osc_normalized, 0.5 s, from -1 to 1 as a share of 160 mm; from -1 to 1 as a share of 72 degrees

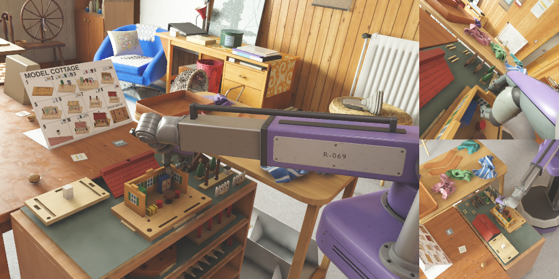R 604 337 101, 3 -8 -100, 43 -90 9, 27, tips 15 30 122, 24 72 124, 7 72 123, -9 31 78, -18 33 70. Base. Camera -299 714 692, 80 -42 -43, -42 -90 10

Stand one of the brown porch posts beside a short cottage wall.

[0.008, -0.008, 0.070, 0.000, 0.000, 0.000, 0.42, 0.001, -0.006, -0.001, 0.000, -0.009, -0.004, 0.000, -0.007, -0.002, 0.000, 0.000, 0.000, 0.000, 0.000, 0.000, 0.000, 0.000, 0.000]
